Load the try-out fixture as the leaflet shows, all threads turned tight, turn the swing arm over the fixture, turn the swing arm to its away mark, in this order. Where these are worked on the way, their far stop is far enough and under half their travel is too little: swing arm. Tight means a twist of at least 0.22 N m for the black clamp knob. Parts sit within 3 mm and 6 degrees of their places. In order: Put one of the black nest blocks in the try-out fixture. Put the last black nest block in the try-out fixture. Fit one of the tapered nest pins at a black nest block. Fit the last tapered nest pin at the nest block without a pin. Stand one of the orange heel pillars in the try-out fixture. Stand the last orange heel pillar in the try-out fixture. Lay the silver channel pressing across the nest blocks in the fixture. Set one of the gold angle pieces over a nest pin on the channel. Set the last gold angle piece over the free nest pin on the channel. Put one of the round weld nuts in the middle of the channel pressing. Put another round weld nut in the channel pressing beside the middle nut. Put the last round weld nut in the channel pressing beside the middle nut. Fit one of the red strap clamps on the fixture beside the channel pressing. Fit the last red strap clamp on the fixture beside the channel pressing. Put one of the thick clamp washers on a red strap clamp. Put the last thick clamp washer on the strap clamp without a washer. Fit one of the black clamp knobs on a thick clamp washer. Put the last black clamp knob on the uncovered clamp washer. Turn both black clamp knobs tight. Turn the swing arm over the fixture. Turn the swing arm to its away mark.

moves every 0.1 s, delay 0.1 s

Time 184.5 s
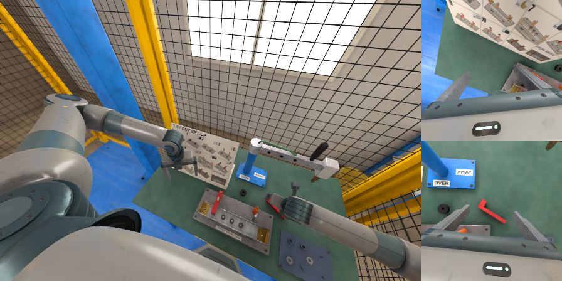C548 R591686310527590535580500440128e641617239 L468666340500600500599500515128e389568342

R503517497505524495500
R502511497504516496500
R502506498503509498500
R501504498
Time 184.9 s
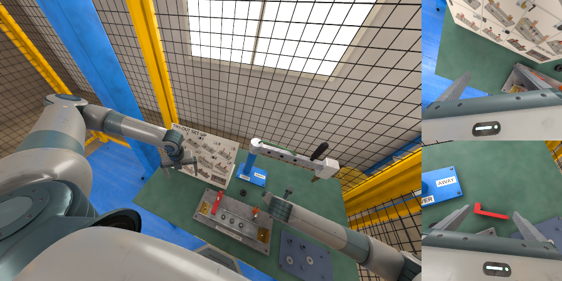C548 R592691309541586531561500421128e634624241 L468666340500600500599500515128e390568342

R501502499501502499500
hold
hold
hold
